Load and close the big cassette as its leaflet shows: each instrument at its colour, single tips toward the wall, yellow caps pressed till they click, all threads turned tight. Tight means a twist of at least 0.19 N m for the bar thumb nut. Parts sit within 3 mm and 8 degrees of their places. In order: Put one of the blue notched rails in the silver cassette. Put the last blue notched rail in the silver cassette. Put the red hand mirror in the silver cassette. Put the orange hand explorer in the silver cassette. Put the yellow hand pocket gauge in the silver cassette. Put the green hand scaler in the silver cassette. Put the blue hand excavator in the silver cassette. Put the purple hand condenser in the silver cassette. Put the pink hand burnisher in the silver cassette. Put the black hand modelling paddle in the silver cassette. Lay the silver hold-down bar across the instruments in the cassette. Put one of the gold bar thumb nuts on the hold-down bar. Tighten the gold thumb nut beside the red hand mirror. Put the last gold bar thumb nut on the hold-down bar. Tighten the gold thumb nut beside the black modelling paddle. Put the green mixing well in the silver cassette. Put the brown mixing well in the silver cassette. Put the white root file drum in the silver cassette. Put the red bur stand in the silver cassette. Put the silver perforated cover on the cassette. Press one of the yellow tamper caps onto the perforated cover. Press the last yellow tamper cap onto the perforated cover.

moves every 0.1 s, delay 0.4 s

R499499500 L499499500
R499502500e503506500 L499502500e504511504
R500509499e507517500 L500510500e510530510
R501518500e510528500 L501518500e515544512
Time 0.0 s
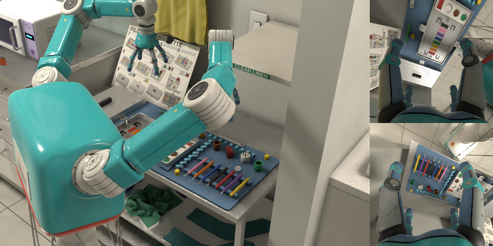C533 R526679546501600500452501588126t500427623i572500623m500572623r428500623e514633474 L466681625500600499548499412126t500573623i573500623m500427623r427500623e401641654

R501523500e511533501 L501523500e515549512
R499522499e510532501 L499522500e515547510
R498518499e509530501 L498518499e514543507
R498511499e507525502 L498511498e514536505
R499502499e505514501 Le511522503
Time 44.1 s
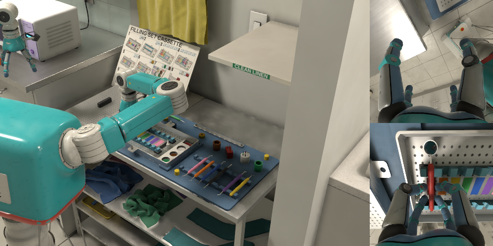C533 R446751630500600499509499400024t500481623i519500623m500519623r481500623e490686574 L338694648501600500593499464126t500573623i573500623m500427623r427500623e273672640

R501483498
R509478491
R519476482
R530482471
R539490462e525489454
R544496458
R545498457500499500500
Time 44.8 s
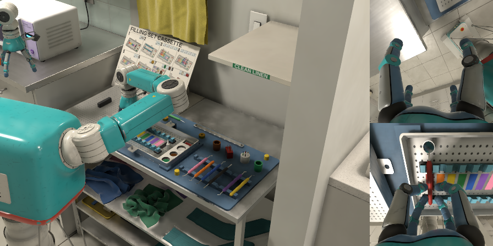C533 R448744627500600499509499400024t500482623i519500623m500518623r482500623e493682568 L338694648501600499593499464126t500573623i573500623m500427623r427500623e273672640

R546499456
R546499456
R545499457500500500500
R545498457
R546498457
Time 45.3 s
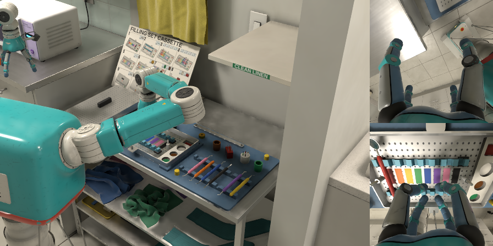C533 R471741606500600499510499401024t500482623i519500623m500518623r482500623e505678539 L338694648501600499593499464126t500573623i573500623m500427623r427500623e273672640

R545499457500499499500
R544499458
R542500460
R536503466501500500500
R528507474
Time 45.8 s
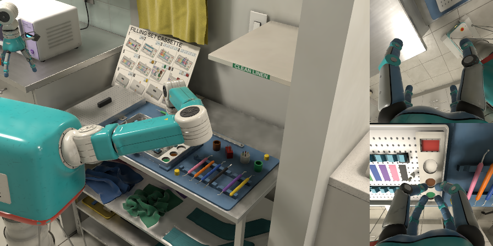C533 R497741583500600499510499401024t500482623i519500623m500518623r482500623e505675509 L338694648501600499593499464126t500573623i573500623m500427623r427500623e273672640

R518509483
R510509491
R504506496
hold
hold
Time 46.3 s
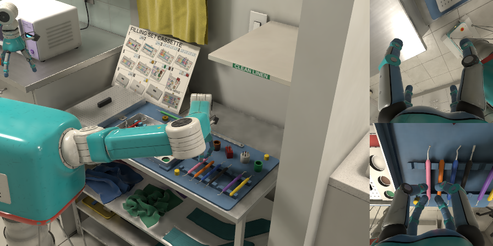C533 R516743565500600500511500401024t500482623i519500623m500518623r482500623e500672495 L338694648501600500593499464126t500573623i573500623m500427623r427500623e273672640

hold
hold
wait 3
R500503500
R501508500500501500500
R501511500
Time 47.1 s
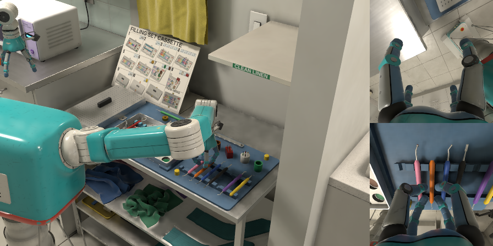C533 R518746563501600500511500401024t500482623i519500623m500518623r482500623e500673495 L338694648501600500593499464126t500573623i573500623m500427623r427500623e273672640

R500510499
R500507499
R500505499
hold
hold
